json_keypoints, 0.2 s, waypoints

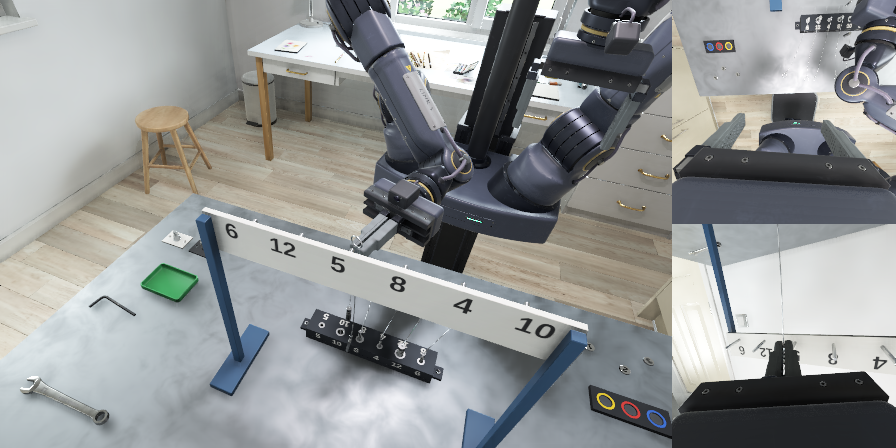R 619 -54 1103, 97 -22 -9, 22 98 0, 2. L 352 134 1217, 0 0 -100, 0 -100 0, 110. Camera 959 78 1466, -67 -34 -66, -48 88 4
{"right": {"points": [502.3, -27.3, 1113.3, 616.5, -64.2, 1102.8, 621.3, -42.8, 1102.8]}, "left": {"points": [352.4, 134.1, 1336.7, 352.2, 69.1, 1216.6, 352.2, 199.1, 1216.7]}}

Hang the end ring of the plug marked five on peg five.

{"right": {"points": [502.3, -27.4, 1113.3, 616.7, -63.4, 1102.8, 621.1, -43.9, 1102.8]}, "left": {"points": [352.5, 134.1, 1336.6, 352.4, 69.1, 1216.6, 352.4, 199.1, 1216.6]}}
